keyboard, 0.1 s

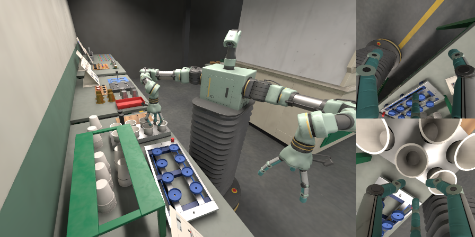R -142 569 941, 0 100 0, 86 -1 52, 50, tips 0 -33 147, 29 16 147, -28 17 147. L 410 488 420, 0 100 0, 18 0 -98, 142, tips 0 82 147, 71 -41 147, -71 -41 147. Base. Camera 708, 1 49 87, 100 -2 0

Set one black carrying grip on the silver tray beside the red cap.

R> a20 r3 w12
